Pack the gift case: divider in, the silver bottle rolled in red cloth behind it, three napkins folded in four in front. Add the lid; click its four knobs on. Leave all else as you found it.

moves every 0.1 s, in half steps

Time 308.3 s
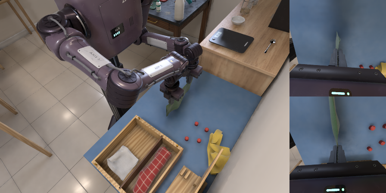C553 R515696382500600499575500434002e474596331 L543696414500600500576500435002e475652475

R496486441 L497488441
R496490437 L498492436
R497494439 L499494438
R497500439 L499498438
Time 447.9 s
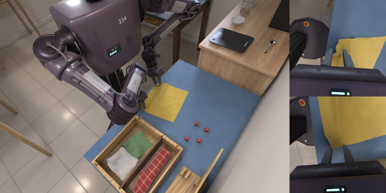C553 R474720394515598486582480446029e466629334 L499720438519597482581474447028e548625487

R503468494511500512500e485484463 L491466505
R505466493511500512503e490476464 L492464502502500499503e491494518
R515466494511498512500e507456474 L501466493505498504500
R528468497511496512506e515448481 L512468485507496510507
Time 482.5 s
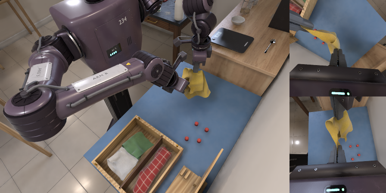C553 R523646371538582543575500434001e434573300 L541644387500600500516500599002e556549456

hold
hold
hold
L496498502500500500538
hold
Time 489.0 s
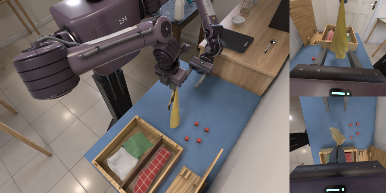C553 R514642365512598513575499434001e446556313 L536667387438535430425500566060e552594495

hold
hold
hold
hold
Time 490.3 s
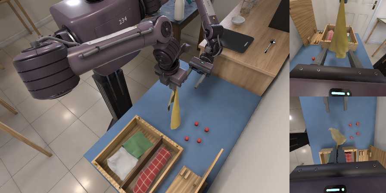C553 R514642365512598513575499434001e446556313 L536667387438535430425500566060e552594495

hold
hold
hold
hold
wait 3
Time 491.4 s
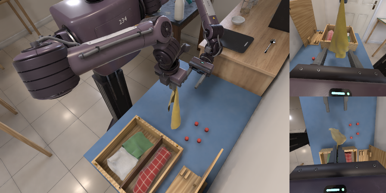C553 R514642365512598513575499434001e446556313 L536667387438535430425500566060e552594495

hold
hold
hold
hold
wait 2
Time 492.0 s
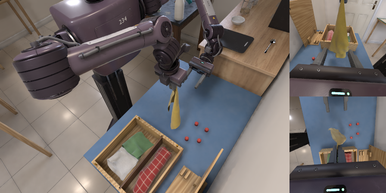C553 R514642365512598513575499434001e446556313 L536667387438535430425500566060e552594495

hold
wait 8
R496498500500502500500
R496498500500506500500
R496498502500514500500
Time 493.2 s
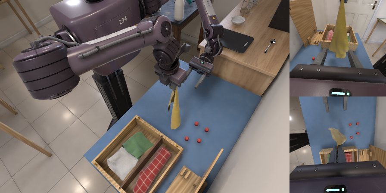C553 R514642365513598513573499432001e446556313 L536667387438535430425500566060e552594495

R495498503500518500500
R495498503500520500500
R495498503501522502500
R496498505501524502500
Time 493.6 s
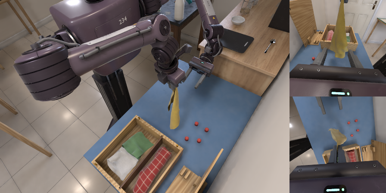C553 R514642365514598511562500421001e446557312 L536667387438535430425500566060e552594495

R496498505500524500500
R495500503498522501500
R495500503498522501500
R495498503500522500500
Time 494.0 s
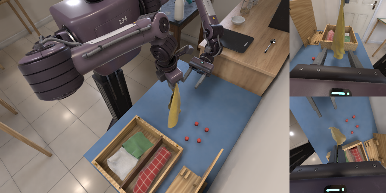C553 R514642366515599508547500412001e448558313 L536667387438535430425500566060e552594495

R495498503500522500500
R495498503500524500500
R495498503500524500500e505496506
R495498503500522500500
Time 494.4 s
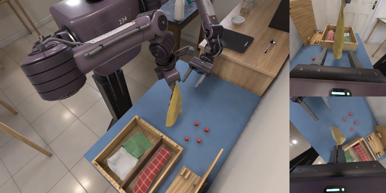C553 R513642366516599505530500405001e449558313 L536667387438535430425500566060e552594495

R495498503500522500500
R495498503501522502500
R495498503501522502500
R495498503500524500500
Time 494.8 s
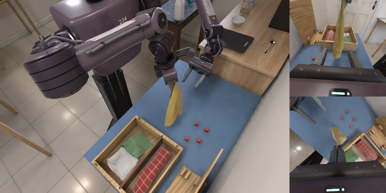C553 R513641367515599503514501401001e450558314 L536667387438535430425500566060e552594495

R495498503500524500500
R495498503500522500500e505484513
R495498503500522500500e500472518
R494498505500522500500
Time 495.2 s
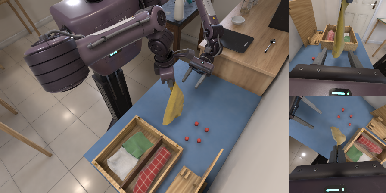C553 R512641367516599500498501400001e450555316 L536667387438535430425500566060e552594495

R493498504500522500500
R495498503500522500500
R496500502500522500500
R495500503499522503500
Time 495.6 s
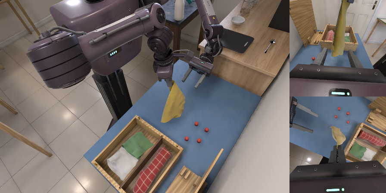C553 R512641368515599497479501402001e452555318 L536667387438535430425500566060e552594495

R495498503501520502500
R495498503500514500500
R494498501500510500500e507510501
R496498500e506510499
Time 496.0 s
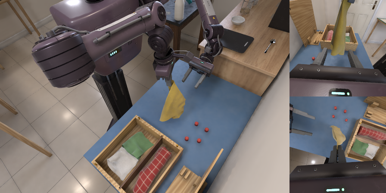C553 R511641369514599496467500406001e454556318 L536667387438535430425500566060e552594495

Re504504500
hold
hold
hold
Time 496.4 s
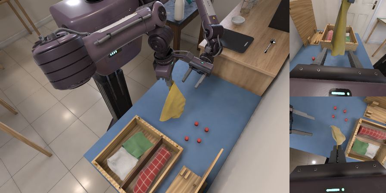C553 R511641369513599496467501406001e454556318 L536667387438535430425500566060e552594495

hold
hold
R494498501
hold
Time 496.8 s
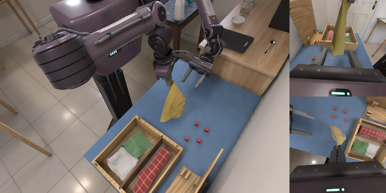C553 R511641369513599496467501406001e454556318 L536667387438535430425500566060e552594495

hold
hold
hold
hold
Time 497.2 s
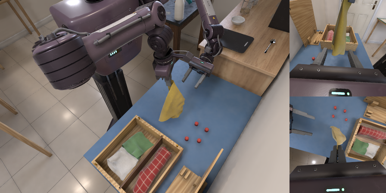C553 R511641369513599496467501406001e454556318 L536667387438535430425500566060e552594495

hold
hold
hold
hold
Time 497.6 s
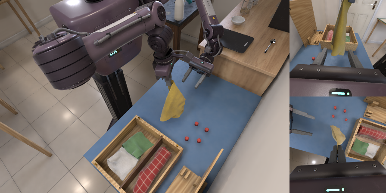C553 R511641369513599496467501406001e454556318 L536667387438535430425500566060e552594495

hold
hold
hold
hold
hold
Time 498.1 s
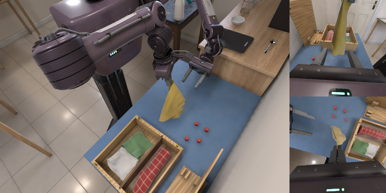C553 R511641369513599496467501406001e454556318 L536667387438535430425500566060e552594495

hold
hold
hold
hold
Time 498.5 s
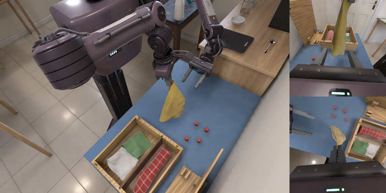C553 R511641369513599496467501406001e454556318 L536667387438535430425500566060e552594495

hold
hold
hold
hold
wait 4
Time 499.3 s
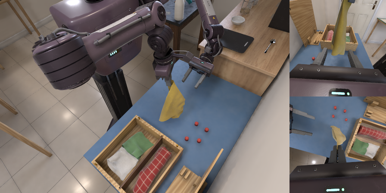C553 R511641369513599496467501406001e454556318 L536667387438535430425500566060e552594495

L496506493500500500495
L494518485500500500480
L491534473e537496447
Re501500502 L489546461500500500471e542508437
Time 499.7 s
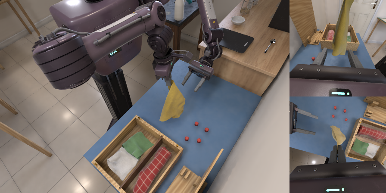C553 R511641369514599496467501406001e454556318 L535672384438535430425500566057e557592489

Re504506500 L483544459e534520439
L480538461500498500486e524524451
L477526465e516524462
L473518469e510524472
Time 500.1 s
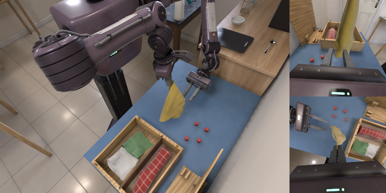C553 R511641369513599496467501406001e454557318 L532680375438534430425500566029e563597477

L474512473499500498500e506524481
L476510476e504524482
L482506482e505512484
L488504490e504506487
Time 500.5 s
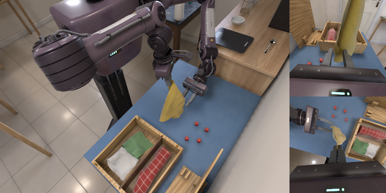C553 R511641369514599496467501406001e454557318 L527683369438535430425500566029e564602474

L493500495
hold
hold
L498500501500500500471
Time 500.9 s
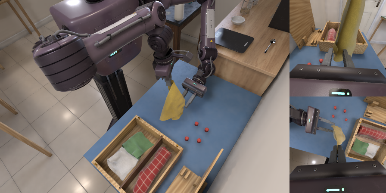C553 R511641369513599496467501406001e454557318 L526683369438535430425500566029e564602473

hold
hold
hold
hold
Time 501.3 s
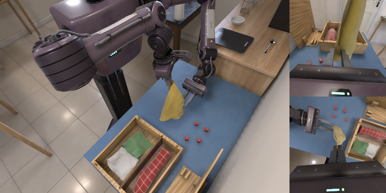C553 R511641369513599496467501406001e454557318 L526683369438534430425500566012e564602473

hold
hold
hold
hold
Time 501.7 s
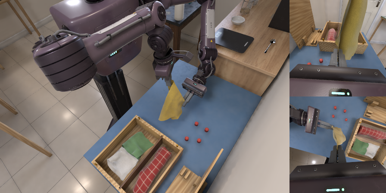C553 R511641369513599496467501406001e454557318 L526683369438534430425500566002e564602473

hold
hold
hold
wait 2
R496502500499496498500 L498494505502500499500
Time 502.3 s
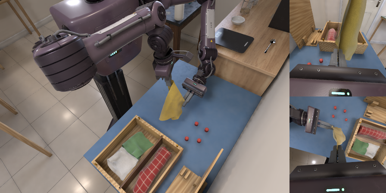C553 R511641369514599496467501406001e454557318 L526683369438535430425500566002e564602473

R496504500500492500500e499490507 L500490513504500495500
R495506503500486500500e494480510 L505486522507500492500
R493508504500480500500 L510482531511500490500
R491510505500476500500 L510478536512500489500
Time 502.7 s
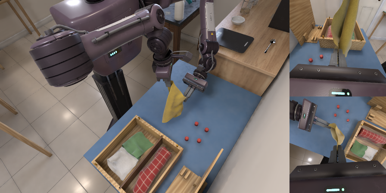C553 R510643370514599497480500402001e453554318 L529680374440543432425501566002e562598479

R492512502499474503500 L511476537514500488500
R492512502499474503500 L512476536514500488500
R491512505501474502500 L512478536514502488500
R491512505500472500500e499500498 L511478539514502488500
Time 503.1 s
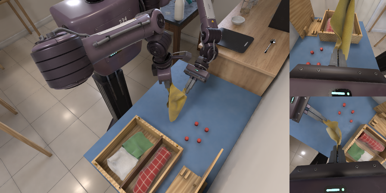C553 R509646370512599500500500400001e453556318 L532675383445555437425500566002e556594489

R492512502500472500500e500498500 L511476539514500488500
R491512505501474502500 L511476537512500489500
R491512505501474502500 L511478537512500489500
R489514506500474500500 L508480537514500488500
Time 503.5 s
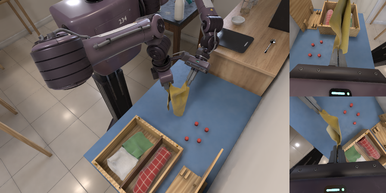C553 R508649371511599503521500402001e453556317 L535670392451566443425501566002e550593497

R488516506500474500500 L502484535514500488500
R487518509498474501500 L496488536514502488500
R485518510498474501500 L496488536514502488500
R483518511500472500500 L494488537514500488500
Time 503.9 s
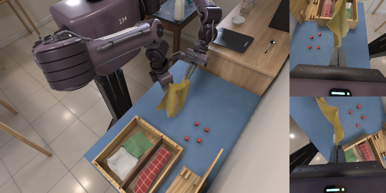C553 R506653373510599504540500409001e454557317 L535668400457576451425501566002e544593503

R483520511500472500500 L494490535512500489500
R483520511500474500500e506498508 L494490535512500489500
R484520513500474500500e508500507 L494490535514500488500
R484518513500474500500 L494490537514500488500
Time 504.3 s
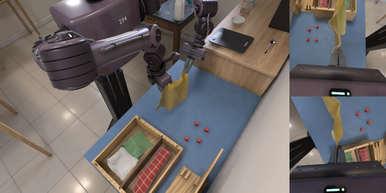C553 R503658376508599506559500419001e455558318 L534666408464584459425501566002e540593507

R485518510500474500500 L494490537512500489500
R485518510500474500500 L494490535512500489500
R485518510500476500500 L493490531513500491500e493510504
R489512508498482501500 L494492523510500493500e499508503
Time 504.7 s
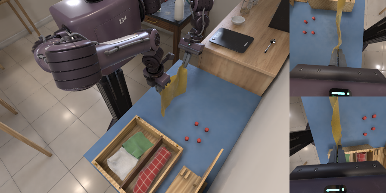C553 R500662378507600507573500431001e457559319 L534664415471590467425500566002e536594509

R493508504498490501500 L497494515506500495500
R496502502500496500500
L496498502
hold
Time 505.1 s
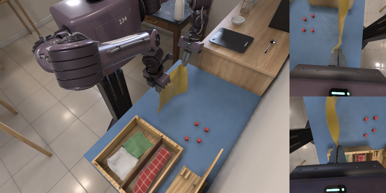C553 R500663378506600507575500434001e458560319 L534663417472591468425500566002e535594510

R496500500
hold
hold
hold
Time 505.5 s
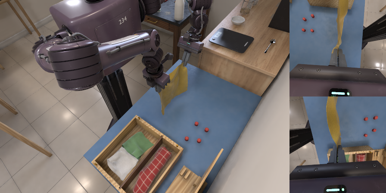C553 R500663378506600507575500433001e458560319 L534663417472591468425500566002e535594510

hold
hold
hold
hold
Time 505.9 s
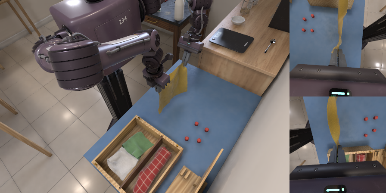C553 R500663378506600507575500433001e458560319 L534663417472591468425500566002e535594510

hold
hold
hold
hold
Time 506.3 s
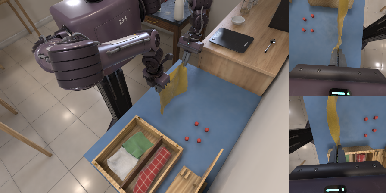C553 R500663378506600507575500433001e458560319 L534663417472591468425500566002e535594510

hold
hold
hold
hold
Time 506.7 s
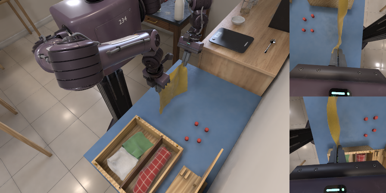C553 R500663378506600507575500433001e458560319 L534663417472591468425500566002e535594510

hold
hold
R497500499 L497500499
R497510499 L497510499
R497524499 L497524499
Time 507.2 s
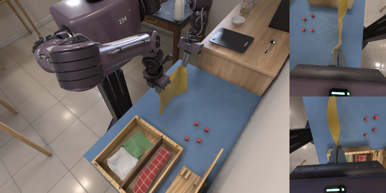C553 R500665378506600507575500433001e458560319 L534665416472591468425500566002e535594510

R497544499 L500544500
R502562499e525532505 L502562499
R504572495502498499500e525540505 L503570496503500501500
R507572492505498502500e518550495 L507572492507500501500
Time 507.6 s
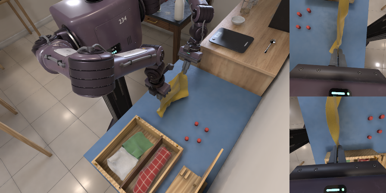C553 R501679378506600508575501434001e463568320 L535679416471591470425498566002e540593507

R511572487508500503500e511552492 L511572487510500502500
R516570483511502503500e506548490 L516570483512500501500
R518566482512500505500e508550494 L518566482514500502500
R518564482513500507500e506550495 L518562482515500503500
